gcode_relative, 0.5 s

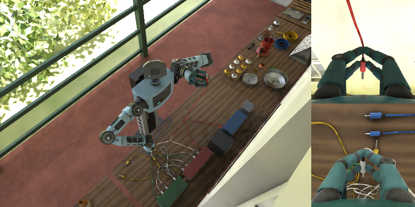R 248 -301 875, -5 1 -100, 1 100 1, 0, tips 19 -3 132, 19 7 134, -19 11 131, -19 -11 131. L 427 34 1615, 99 0 15, 0 100 0, 0, tips 19 6 130, 19 -5 131, -19 -12 131, -19 12 131. Base. Camera 780 -662 2594, -40 35 -85, 71 70 -5

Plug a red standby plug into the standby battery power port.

T1 G91 G1 X-5.5 Y-7.7 Z0.5
T2 G91 G1 X0.3 Y-0.3 Z-0.1
